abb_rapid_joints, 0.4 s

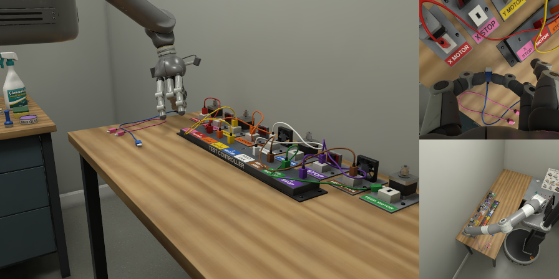R joints -63 86 -51 63 25 71 137, 608 329 57, 3 -31 -95, -74 -65 19, 9, tips 0 -18 158, 30 95 176, 0 14 160, -30 94 176. Torso joints 974. Base. Camera -84 -749 378, 57 76 -31, 80 -60 -1
MoveAbsJ [-62.6,85.7,-50.6,63.0,24.5,71.1,136.8], vmax, fine, tool0;
g_MoveTo 8.8;
Set_thumb [0.0,-18.4,158.1];
Set_index [30.3,95.0,175.8];
Set_middle [0.0,13.7,159.8];
Set_ring [-30.3,93.9,176.0];
Set_torso [973.9];
Set_base [0.0,0.0,0.0];

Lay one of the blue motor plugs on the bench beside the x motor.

MoveAbsJ [-58.4,92.3,-49.8,45.4,19.2,68.2,126.9], vmax, fine, tool0;
g_MoveTo 0.0;
Set_thumb [0.0,-6.3,150.7];
Set_index [30.3,94.9,175.9];
Set_middle [0.0,-3.3,149.6];
Set_ring [-30.3,94.1,175.9];
